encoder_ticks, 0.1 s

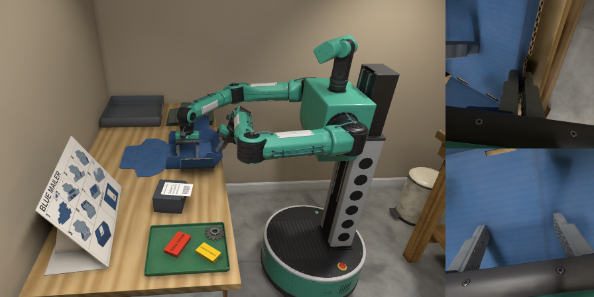R joints 82 18 -83 68 86 -85 -41, 709 -56 16, 0 14 -99, 100 2 0, 80. L joints 91 11 -98 107 59 -87 9, 557 -56 46, 50 1 -87, -87 -2 -50, 5. Torso joints 514. Base. Camera 662 1304 880, -8 -85 -52, -100 8 2
2976,2251,1105,2824,3026,1080,1577,80,3079,2177,938,3263,2715,1057,2154,5,514,0,0,2048

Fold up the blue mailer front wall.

2969,2252,1102,2822,3024,1085,1575,80,3078,2176,936,3261,2711,1058,2153,0,513,0,0,2048
